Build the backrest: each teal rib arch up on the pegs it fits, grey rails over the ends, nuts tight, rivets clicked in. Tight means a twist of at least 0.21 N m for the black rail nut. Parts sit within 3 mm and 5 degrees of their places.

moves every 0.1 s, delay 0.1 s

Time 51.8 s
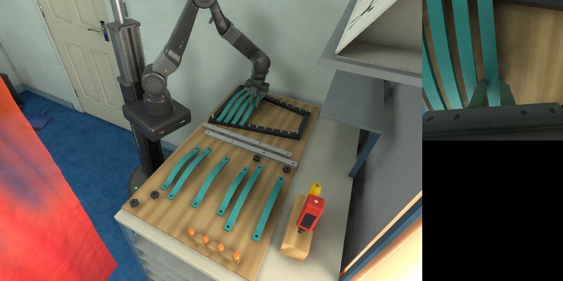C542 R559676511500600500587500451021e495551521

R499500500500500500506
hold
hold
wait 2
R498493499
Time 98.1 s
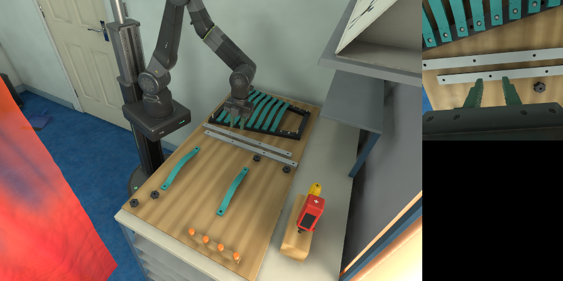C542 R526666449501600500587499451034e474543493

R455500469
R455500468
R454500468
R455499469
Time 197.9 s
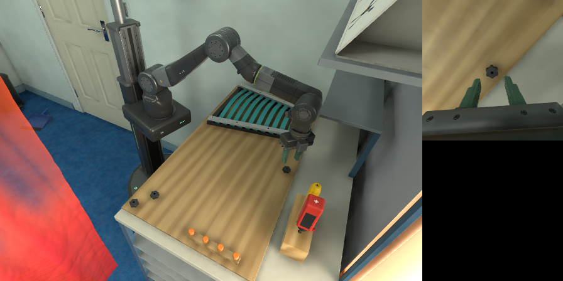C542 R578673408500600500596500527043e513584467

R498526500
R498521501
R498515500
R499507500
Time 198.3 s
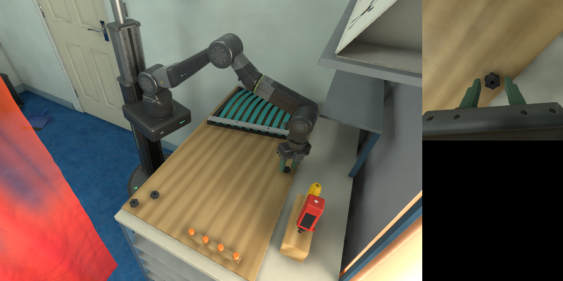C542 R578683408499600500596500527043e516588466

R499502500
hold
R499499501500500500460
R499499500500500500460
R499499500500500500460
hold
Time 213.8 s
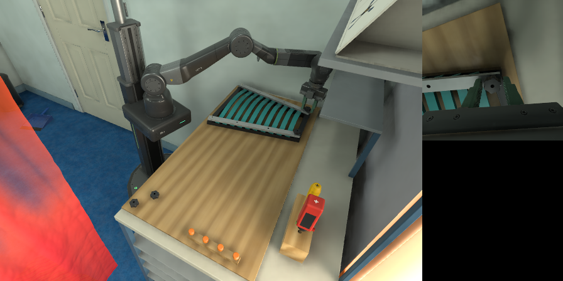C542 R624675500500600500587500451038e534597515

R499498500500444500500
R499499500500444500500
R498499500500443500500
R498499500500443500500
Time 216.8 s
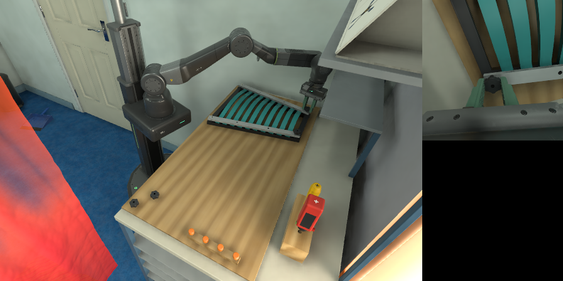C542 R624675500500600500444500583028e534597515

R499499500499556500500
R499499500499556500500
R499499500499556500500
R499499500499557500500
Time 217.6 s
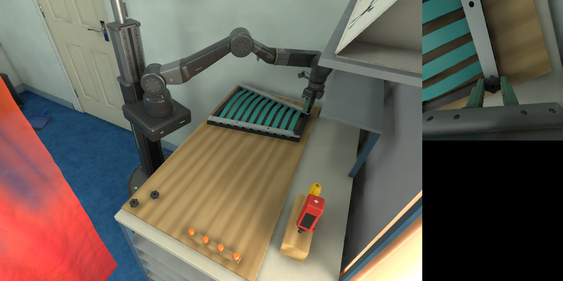C542 R624675500500600500588500547028e534597515

R499499500500556500500
R499499500500557500500
R498499500500557500500
R498499500500556500500
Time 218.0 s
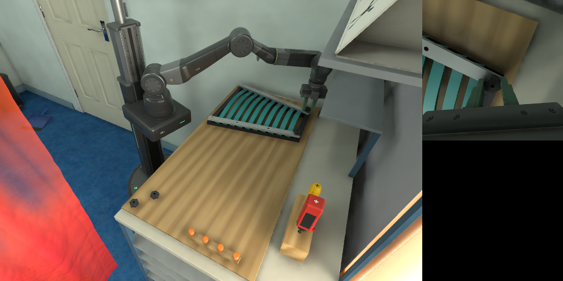C542 R624675500500600500594500466028e534597515

R498499500500552500515
R498499500500533500510
R498499500500513500500
hold
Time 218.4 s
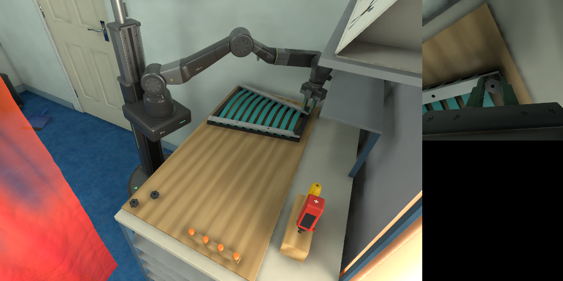C542 R624675500500600500558500419040e534597515

hold
hold
hold
hold
R499498500500476500500
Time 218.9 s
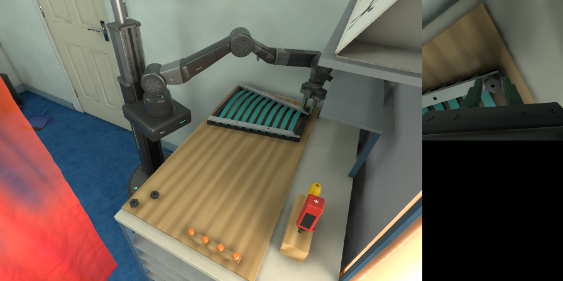C542 R624675500500600500558500418038e534597515

R499498500500453500500
R499499500500444500500
R498499500500444500500
R498499500500444500500
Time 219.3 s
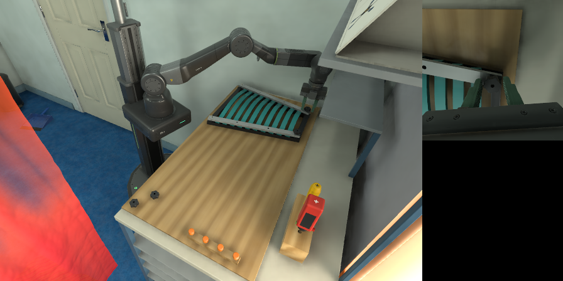C542 R624675500500600500598500480038e534597515

R498499500500444500500
R499499500500444500500
R499499500500443500500
R498499500500443500500
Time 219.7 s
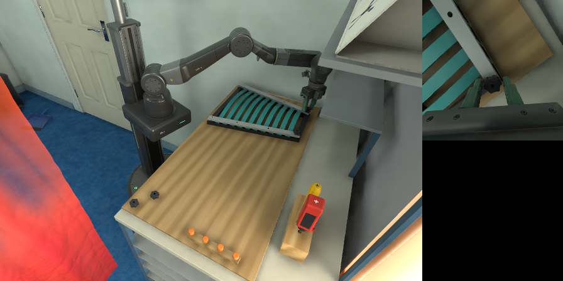C542 R624675500500600500580500559038e534597515

R498499500500444500500
R499498500500444500500
R499499500500444500500
R498499500500444500500
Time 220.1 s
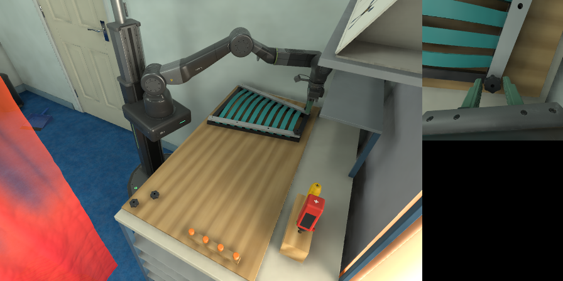C542 R624675500500600500510500600038e534597515

R498499500500444500500
R499498500500443500500
R499499500500443500500
R498499500500444500500
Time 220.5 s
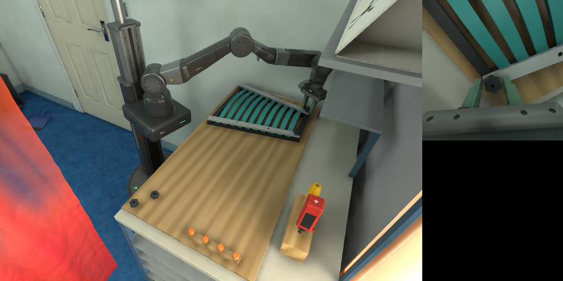C542 R624675500500600500432500574038e534597515

R498499500500444500500
R499498500500444500500
R499499500500447500462
R499499500500467500500
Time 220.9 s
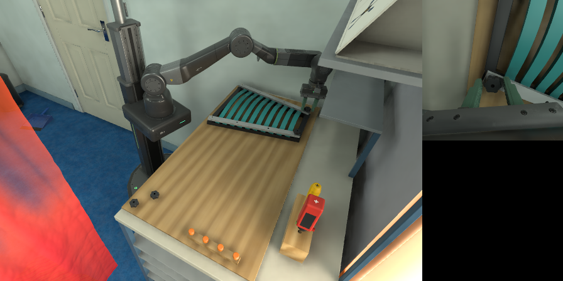C542 R624675500499600500400499501038e534598515

R498499500500488499500
hold
hold
hold
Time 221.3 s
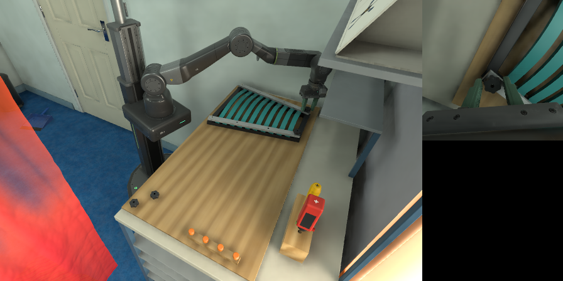C542 R624675500500600500400500491029e534597515

hold
hold
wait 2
R499499500500523500500
R499499500500546500500
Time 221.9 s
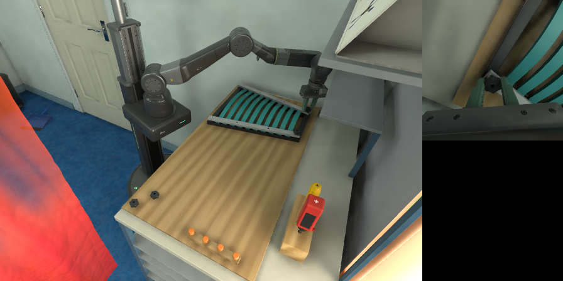C542 R624675500500600500400500504028e534597515

R499499500500556500500
R499499500500556500500
R499499500500556500500
R499499500500557500500
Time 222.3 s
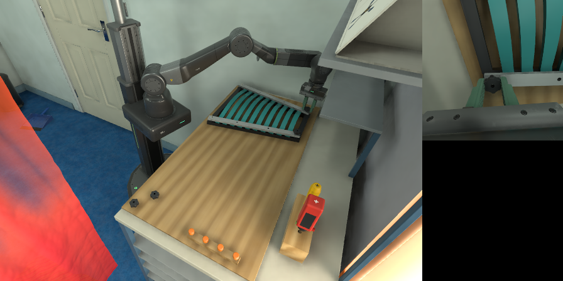C542 R624675500500600500435500576028e534597515

R499499500500557500500
R499499500500556500500
R499499500500556500500
R499498500500556500500
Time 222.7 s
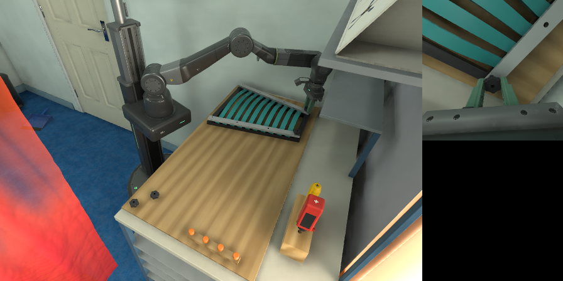C542 R624675500500600500513500599028e534597515

R499498500500557500500
R499498500500557500500
R499498500500556500500
R499498500499556500500
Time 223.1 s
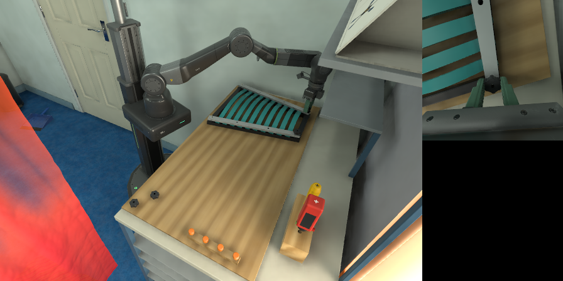C542 R624675500500600500582500557028e534597515

R499498500499556500500
R499498500500554500500
R498498500500541500500
R498498500500527500500
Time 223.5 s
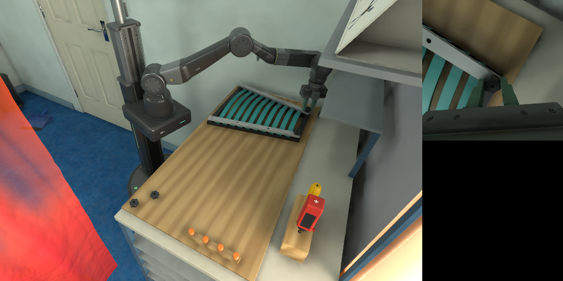C542 R624675500500600500599500486028e534597515

R498498500500520500500
R498498500500519500500
R499498500500519500500
R499498500500521500500
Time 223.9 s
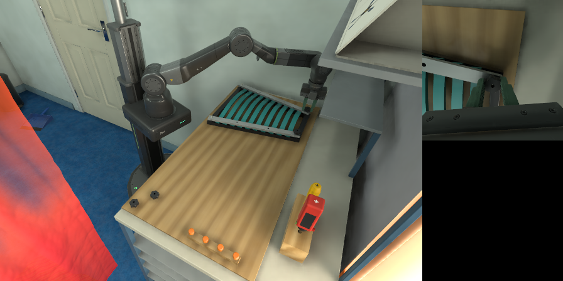C542 R624675500500600500590500457028e534597515

R498498500500534500500
R498498500500544500515
R498498500500531500510
R498498500500512500500
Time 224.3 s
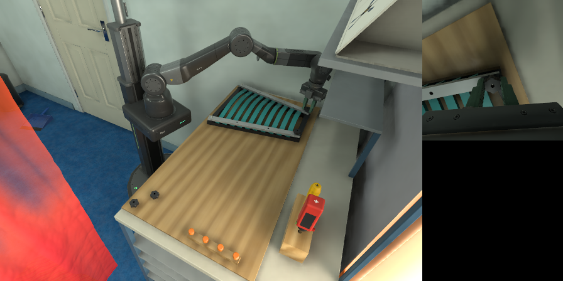C542 R624675500500600500560500420028e534597515

hold
hold
hold
hold
hold
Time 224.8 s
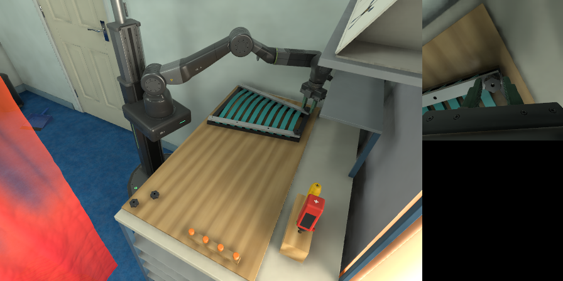C542 R624675500500600500558500418038e534597515

R499499500500477500500
R499499500500454500500
R499499500500444500500
R498499500500443500500
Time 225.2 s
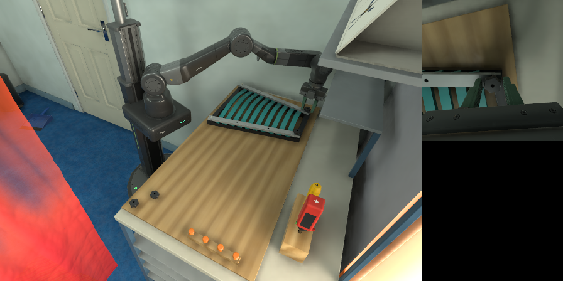C542 R624675500500600500592500460038e534597515

R498499500500444500500
R498499500500444500500
R499499500500444500500
R499498500500443500500
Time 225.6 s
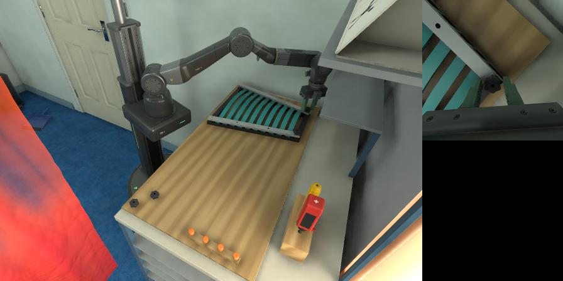C542 R624675500500600500591500541038e534597515

R498498500500443500500
R498499500500444500500
R498499500500444500500
R499499500500444500500
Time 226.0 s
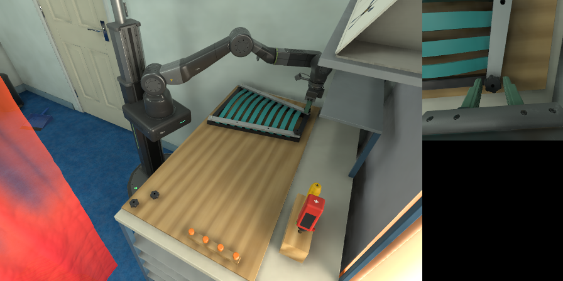C542 R624675500500600500530500595038e534597515

R499499500500444500500
R499499500500444500500
R498499500500443500500
R498499500500443500500
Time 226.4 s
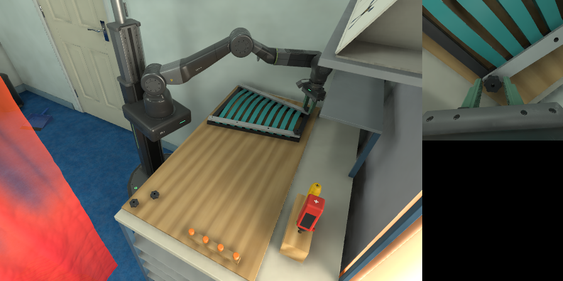C542 R624675500500600500449500586038e534597515

R498498500500444500500
R499498500500444500500
R499499500500444500500
R499499500500447500462
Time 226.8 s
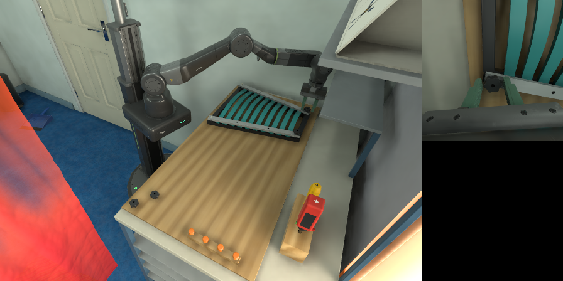C542 R624675500499600500402499520038e534598515

R498499500500467499500
R498499500500488499500
hold
hold
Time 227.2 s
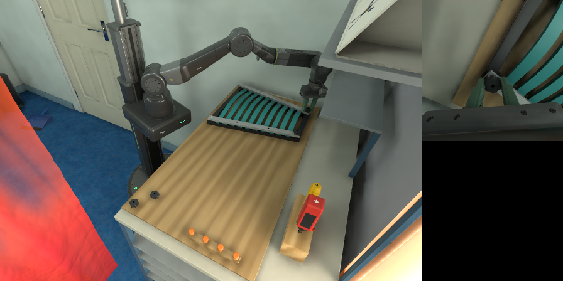C542 R624675500500600500400500491028e534597515

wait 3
R499498500500523500500
R499498500500547500500
R499498500500556500500
R499498500500556500500
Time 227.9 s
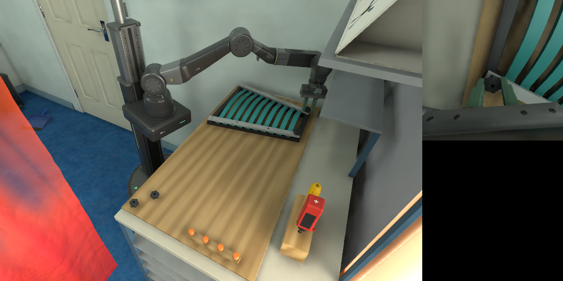C542 R624675500500600500406500534028e534597515

R499498500500556500500
R499498500500557500500
R499498500500557500500
R499498500500556500500
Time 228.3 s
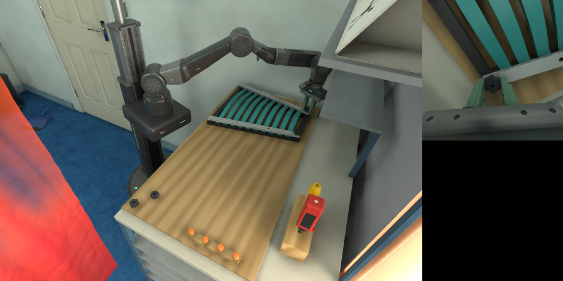C542 R624675500500600500462500593028e534597515

R499498500500556500500
R499498500500557500500
R499498500500557500500
R499498500500556500500
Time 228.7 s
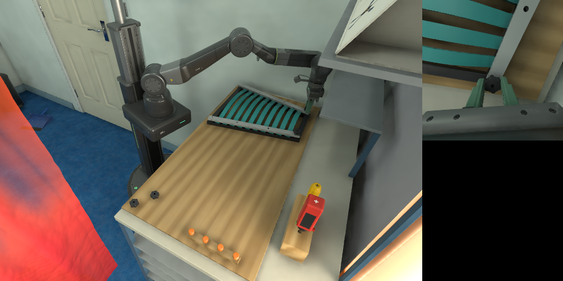C542 R624675500500600500543500590028e534597515

R499498500500556500500
R499498500500557500500
R499498500500557500500
R499498500500554500500
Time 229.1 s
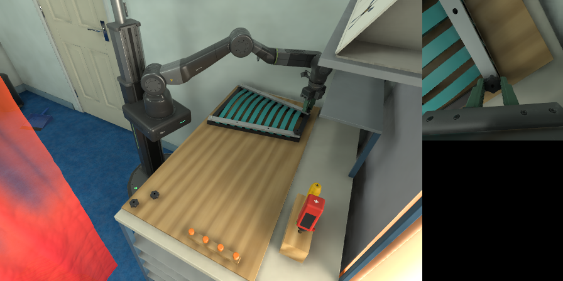C542 R624675500500600500596500528028e534597515

R499498500500541500500
R499498500500527500500
R499498500500520500500
R499498500499518500500
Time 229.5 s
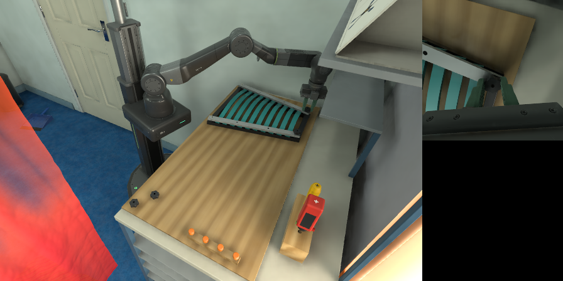C542 R624675500500600500596500474028e534597515

R499498500499518500500
R499498500500521500500
R498498500500534500500
R498498500499544500514
